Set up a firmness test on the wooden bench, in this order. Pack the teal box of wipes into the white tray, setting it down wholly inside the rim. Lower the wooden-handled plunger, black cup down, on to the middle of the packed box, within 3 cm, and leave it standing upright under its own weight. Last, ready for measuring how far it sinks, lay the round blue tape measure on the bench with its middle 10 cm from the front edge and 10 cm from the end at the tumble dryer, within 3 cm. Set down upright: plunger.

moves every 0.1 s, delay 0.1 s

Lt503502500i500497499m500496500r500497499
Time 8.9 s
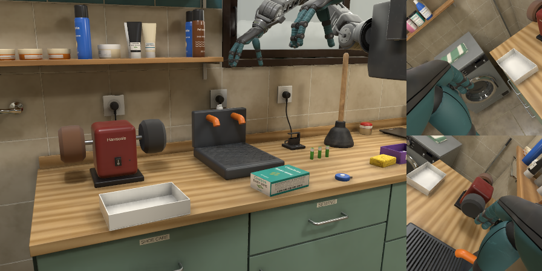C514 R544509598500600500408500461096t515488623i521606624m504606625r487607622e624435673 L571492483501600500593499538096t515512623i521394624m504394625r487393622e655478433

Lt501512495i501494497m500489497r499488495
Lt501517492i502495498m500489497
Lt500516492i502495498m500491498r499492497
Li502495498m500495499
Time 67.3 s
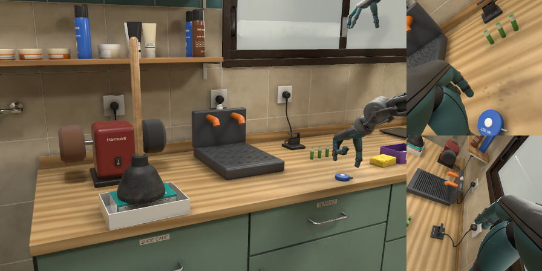C514 R681471663500600500400500495096t515488623i521606624m504606625r487607622e782431713 L624592546500600500557500418047t515496624i515411624m506457574r490460566e699512468

L500525501
L501525500
L500521500
L500516500
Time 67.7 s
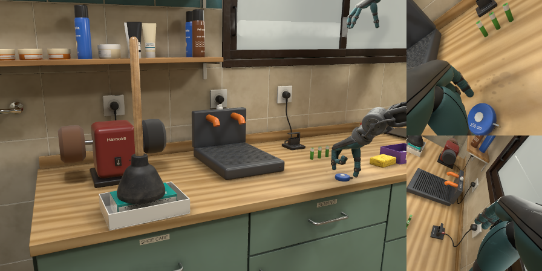C514 R681471663500600500400500495096t515488623i521606624m504606625r487607622e782431713 L624602547500600500555500417047t515496624i515411624m506457574r490460566e698516470

L500509500
hold
hold
hold
L500500499
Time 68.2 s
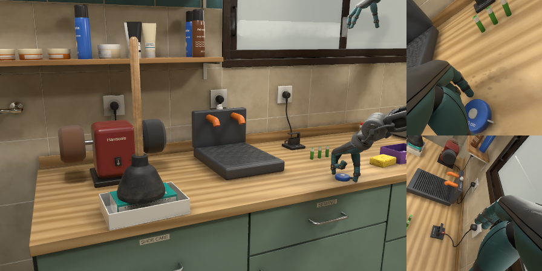C514 R681471663500600500400500495096t515488623i521606624m504606625r487607622e782431713 L624605547500600500555500417047t515496624i515411624m506457574r490460566e697518472

L500501500
L500502500
hold
L500501500
L500501500
L500501500
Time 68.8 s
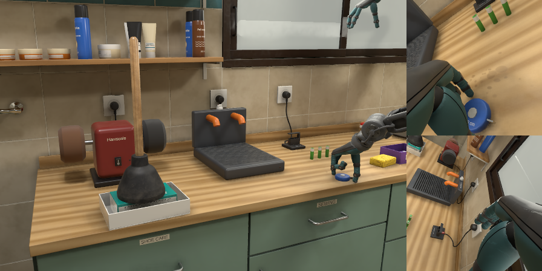C514 R681471663500600500400500495096t515488623i521606624m504606625r487607622e782431713 L624606547500600500555500417047t515496624i515411624m506457574r490460566e697518472

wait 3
L500501500
hold
L500502500t499500500
hold
Lt498500500
hold
Lt497499499
hold
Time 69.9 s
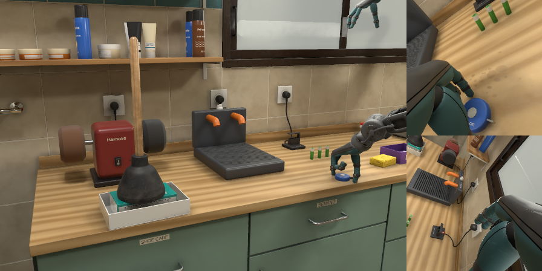C514 R681471663500600500400500495096t515488623i521606624m504606625r487607622e782431713 L624606547501600500555500417047t515496624i515411624m506457574r490460566e697518472

hold
Lt501497497i500505492
L500504500t502496493
L500505500t502496493i500504492
